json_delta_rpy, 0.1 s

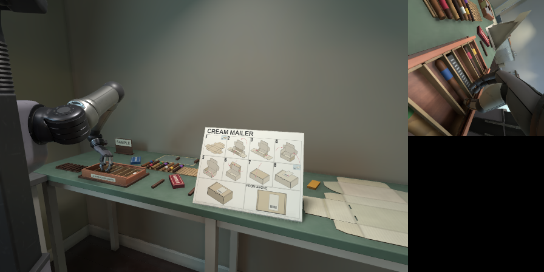R 414 -140 47, -21 12 -97, -52 -86 0, 22, tips 13 22 105, 20 56 105, 6 57 105, -8 34 54. Base. Camera -616 -473 411, 97 -14 -20, -14 -99 1

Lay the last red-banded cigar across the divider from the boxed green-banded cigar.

{"arm": {"position": {"x": 4.8, "y": -8.4, "z": 8.2}, "rotation": {"roll": -0.5, "pitch": -0.9, "yaw": 0.0}, "index": {"index_x": 0.0, "index_y": 1.6, "index_z": -0.1}, "ring": {"ring_x": 0.0, "ring_y": 0.2, "ring_z": 1.2}}}
